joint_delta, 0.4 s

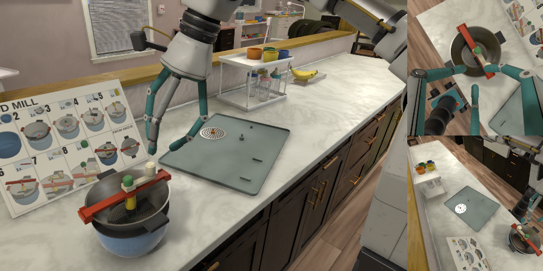R joints 118 8 -91 102 -78 74 -25, 389 196 250, 23 25 -94, 51 -86 -10, 40, tips 0 -27 199, 23 13 200, -23 13 199. Torso joints 402. Base. Camera 24 437 504, 63 -61 -48, -69 -72 2

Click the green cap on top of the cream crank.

done
